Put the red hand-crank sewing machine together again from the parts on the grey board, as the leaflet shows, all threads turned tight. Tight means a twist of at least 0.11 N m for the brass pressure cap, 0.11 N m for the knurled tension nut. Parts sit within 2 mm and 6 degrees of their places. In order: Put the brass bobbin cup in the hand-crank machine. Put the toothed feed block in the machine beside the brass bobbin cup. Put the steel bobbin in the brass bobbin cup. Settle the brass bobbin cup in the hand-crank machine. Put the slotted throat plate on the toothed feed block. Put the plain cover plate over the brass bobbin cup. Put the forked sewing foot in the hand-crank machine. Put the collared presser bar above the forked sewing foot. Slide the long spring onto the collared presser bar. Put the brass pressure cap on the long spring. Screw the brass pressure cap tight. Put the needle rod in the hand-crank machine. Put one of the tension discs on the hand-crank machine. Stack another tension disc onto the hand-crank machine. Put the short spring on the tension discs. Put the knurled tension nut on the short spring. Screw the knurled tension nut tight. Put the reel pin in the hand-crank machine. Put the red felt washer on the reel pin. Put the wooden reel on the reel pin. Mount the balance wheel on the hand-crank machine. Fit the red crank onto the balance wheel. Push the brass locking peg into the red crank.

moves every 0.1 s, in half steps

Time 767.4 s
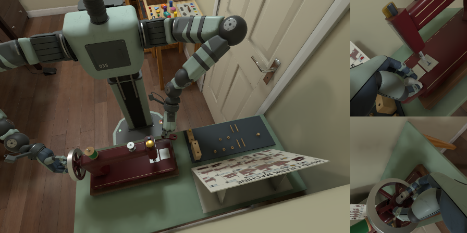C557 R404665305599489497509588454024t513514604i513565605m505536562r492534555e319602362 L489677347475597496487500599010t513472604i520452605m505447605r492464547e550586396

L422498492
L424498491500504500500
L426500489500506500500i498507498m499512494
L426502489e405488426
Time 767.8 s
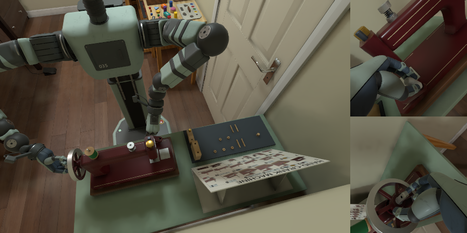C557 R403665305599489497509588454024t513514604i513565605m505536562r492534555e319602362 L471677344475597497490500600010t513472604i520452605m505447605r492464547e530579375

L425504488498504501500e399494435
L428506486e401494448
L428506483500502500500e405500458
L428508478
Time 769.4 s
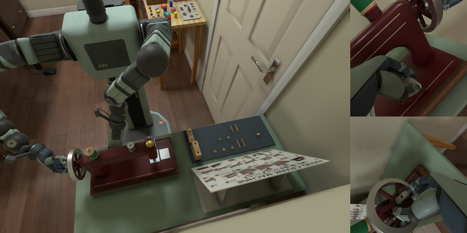C557 R403665305599489497509588454024t513514604i513565605m505536562r492534555e319602362 L435683330475597497492501600010t513472604i520452605m504448605r492464547e487584356

L505500504
hold
hold
L502498503
hold
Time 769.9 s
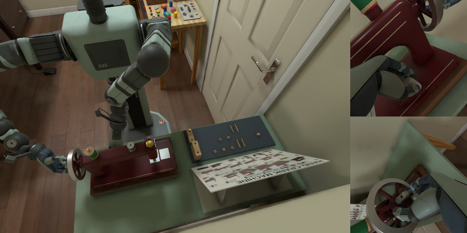C557 R403665305599489497509588454024t513514604i513565605m505536562r492534555e319602362 L436683330475597497492501600010t512472604i520452605m504448605r492464547e488584356

hold
hold
L501500502501500497500
L499500503
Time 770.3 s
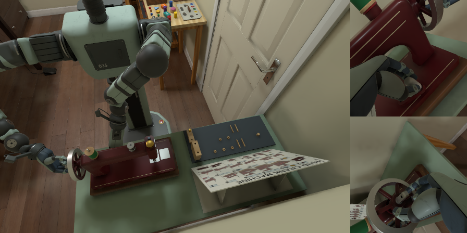C557 R403665305599489497509588454024t513514604i513565605m505536562r492534555e319602362 L436683330476597498492501600010t512472604i520452605m504448605r492464547e487584356

L498500504501500497500
L499502503499500496500
L501502504499500496500
L501500504501500497500
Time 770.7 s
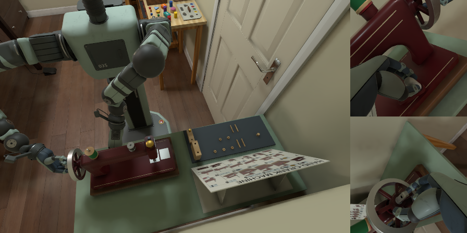C557 R403665305599489497509588454024t513514604i513565605m505536562r492534555e319602362 L436684330479598498492501600010t512472604i520452605m504448605r492464547e485584356

L499500503501500497500
L501500502499500496500
L501500502501500494500
L499500503
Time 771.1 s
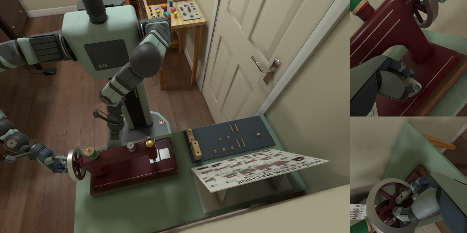C557 R403665305599489497509588454024t513514604i513565605m505536562r492534555e319602362 L435684330482598499492500600010t512472604i520452605m504448605r492464547e483584356

L499500503501500497500
L501502504
L502502503501500497500
L501504502
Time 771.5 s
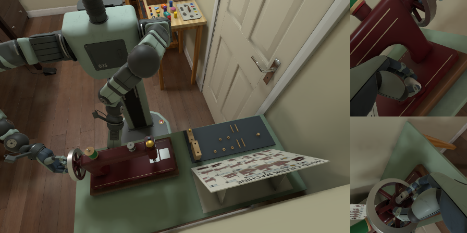C557 R403665305599489497509588454024t513514604i513565605m505536562r492534555e319602362 L435685330484599499492500600010t512473604i519452605m504448605r492464547e481584356

L501504502
L502498503
hold
hold
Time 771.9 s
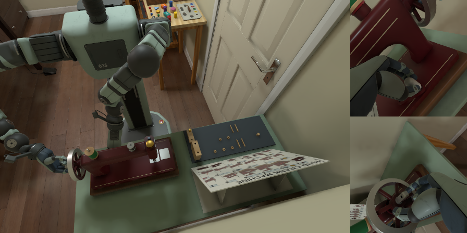C557 R403665305599489497509588454024t513514604i513565605m505536562r492534555e319602362 L435685330484599499492500600010t512473604i519452605m504448604r492464547e481584356

hold
hold
hold
R499478496498498508500 Lt500490497i500504499m500506498
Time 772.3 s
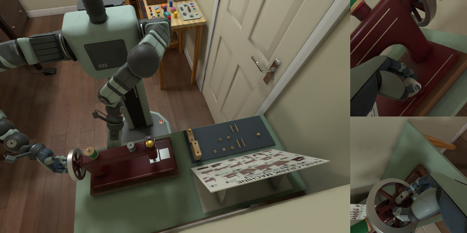C557 R403665305599490497508589454024t513514604i513565605m505536562r492534555e319602362 L435685330484599499492500600010t512473604i519452605m504448604r492464547e481584356

R497458488498498516500 L499498503t500499500i500501500m500501500
R497446485497498521500 Lt500501500i500499500m500499500
R496442483496496527500
R494440484495494532500 Lt500500499i499499500m500499500
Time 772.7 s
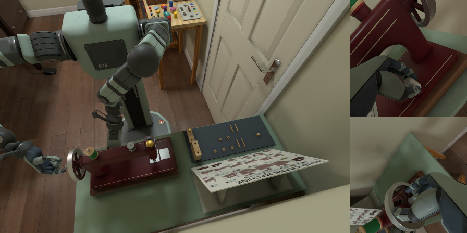C557 R402653301600507500493587452024t513514604i513565605m505536562r492534555e318596365 L435685330484599499492500600013t512475605i520451605m504446605r492464547e481584356

R494440484496494534500 Lt500501500i500499500
R496440486497496535500 Lt500504500i500495500m500496500
R497442488496496537500 L502496503t501506500i500489500m500493500r500501504
R498444489494496535500 L502484503t501505500i500491500m501494500r500502505
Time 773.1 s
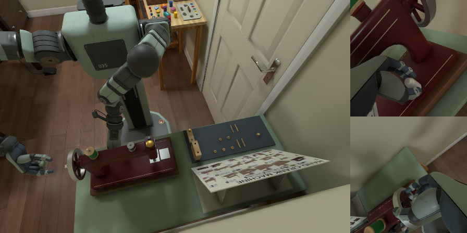C557 R401642298594534502472581448024t513514604i513565605m505536562r492534555e324579365 L435684330484599499492500600023t512479604i520444605m504442605r492465548e481584356

R498446489494496535500 L502470503t501502500i500495500m501497500r500502507
R498448489496494537500 L501456502m501501500
R499450491496494537500 L501444502r500500504
R498448494494494535500 L502428503
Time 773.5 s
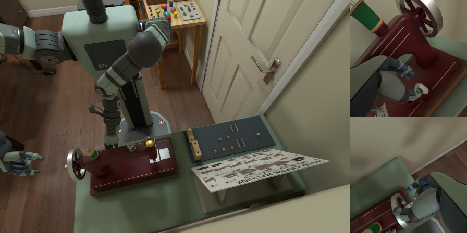C557 R399631295581558504453569444024t513514604i513565605m505536562r492534555e335562364 L435674330484599499492500600026t513480604i520441605m505441605r492466555e483577359

R498450497494496535500 L503418505
R499450503494496535500 L505408504499500498500
R502448506496496537500 L505398504
R502454518497496535500 L508396504e542444544
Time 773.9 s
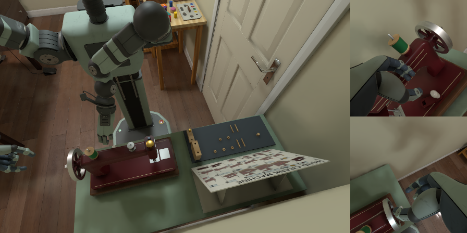C557 R398621295562578504439552440024t513514604i513565605m505536562r492534555e350549367 L436653331485599499492500600026t513480604i520441605m505441605r492466555e488562368

R504462528496494534500 L514394503
R509476539494494535500 L519396504
R511488545494496535500 L522398504
R514504546494496535500 L531400506
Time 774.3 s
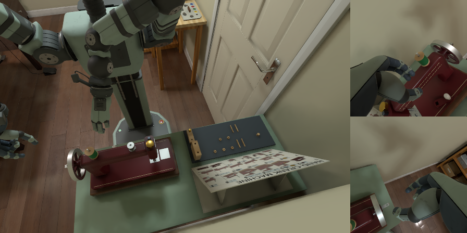C557 R399618304539592503430532436024t513514604i513565605m505536562r492534555e363541374 L440630331484599499492500600026t513480604i520441605m505441605r492466555e498551380

R518518545497494535500 L540406507
R519530543497494535500 L550422507
R519538540496496534500 L560440508e561496541
R517540537496496529500 L570464508
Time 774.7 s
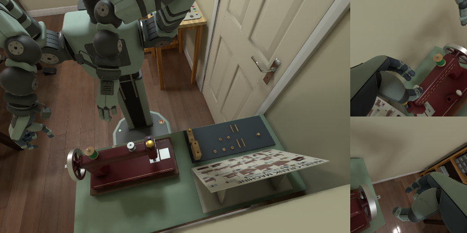C557 R402625313514599501427511432024t513514604i513565605m505536562r492534555e378537376 L452614333484599499492500600026t513480604i520441605m505441605r492466555e511547391

R515538533497496524500 L576488509
R512534528498498518500 L583512512
R507528522497498514500 L588532513
R504516514 L588548513
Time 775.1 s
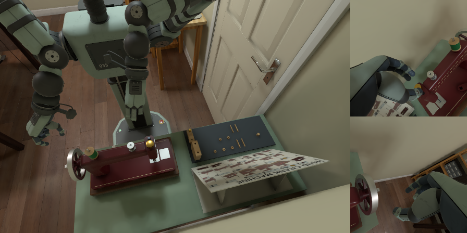C557 R404633318501600499428500431024t513514604i513565605m505536562r492534555e390538375 L472618335484599499492500600026t513480604i520441605m505441605r492466555e527552399

R502504506501500502500 L584556514
L578562513e570562518
R496500501500500500500 L577566511499498498500
L575568512499494496500
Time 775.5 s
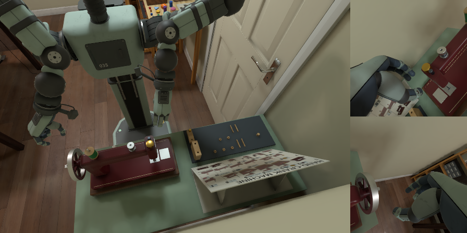C557 R405633318500600499428500431024t513514604i513565605m505536562r492534555e391538375 L490633337484599499491500600026t513480604i520441605m505441605r492466555e543565404

L575568515501490494500
L574568518500486493500
L573564516500484493500
L575562519502482492500
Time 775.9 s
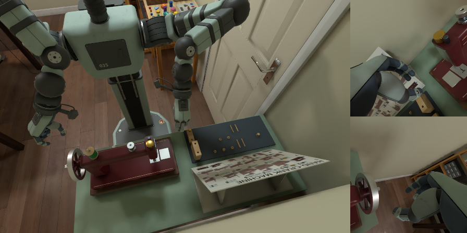C557 R405633318500600499428500431024t513514604i513565605m505536562r492534555e391538375 L508648341489599498480500598026t513480604i520441605m505441605r492466555e551577410

L579558524502482492500
L581548528501482490500
L585540534501482490500
L587528541500484493500
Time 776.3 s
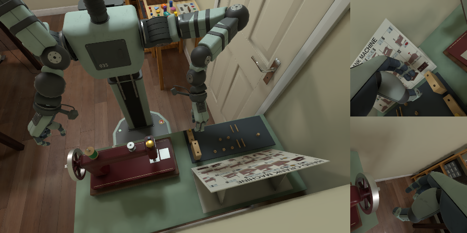C557 R405633318500600499428500431024t513514604i513565605m505536562r492534555e391538375 L527659348496600498467500594026t513480604i520441605m505441605r492466555e557589421

R498498504 L583518546500484493500
L572514543500488493500
L563512537501492494500
L548508528
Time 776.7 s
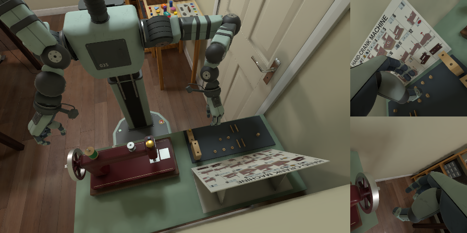C557 R405633318500600499428500431024t513514604i513565605m505536562r492534555e391538375 L543662356499600498460501592026t513480604i520441605m505441605r492466555e559607439

L533506521501498497500
L518504512
hold
hold
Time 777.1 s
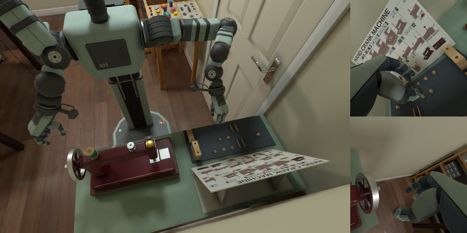C557 R405633318500600499428500431024t513514604i513565605m505536562r492534555e391538375 L546663358500600498460502591026t513480604i520441605m505441605r492466555e558614443

hold
hold
hold
L494496502
L493496500
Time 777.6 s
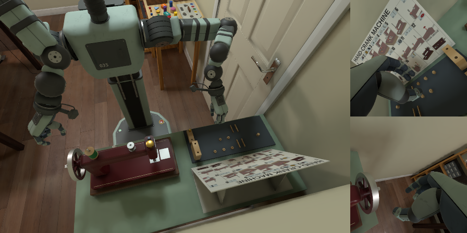C557 R405633318500600499428500431024t513514604i513565605m505536562r492534555e391538375 L546663358500600498460502591026t513480604i520441605m505441605r492466555e558613443

hold
hold
hold
B500503500
B500512500
